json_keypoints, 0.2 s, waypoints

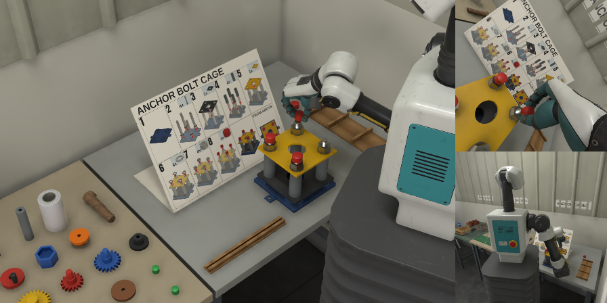R 375 -329 192, 4 -20 -98, 100 -5 5, 19, tips 18 24 127, 20 57 125, 7 59 126, -10 41 66, -21 39 60. Base. Camera -81 942 1237, 35 -67 -66, -89 -45 -2
{"arm": {"points": [369.8, -305.0, 309.3, 355.6, -327.8, 190.8, 394.2, -329.9, 192.9], "thumb": [18.1, 24.3, 126.9], "index": [19.9, 57.4, 125.4], "middle": [6.6, 58.7, 125.8], "ring": [-10.1, 40.6, 66.2], "little": [-21.2, 38.8, 59.8]}, "base": [0.0, 0.0, 0.000]}

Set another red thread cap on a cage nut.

{"arm": {"points": [370.6, -304.9, 306.2, 363.5, -328.1, 188.1, 387.7, -329.4, 189.4], "thumb": [17.8, 37.0, 124.6], "index": [20.2, 52.0, 123.4], "middle": [6.4, 52.0, 122.7], "ring": [-10.2, 40.7, 65.7], "little": [-20.9, 39.2, 59.5]}, "base": [-0.1, -0.1, 0.000]}
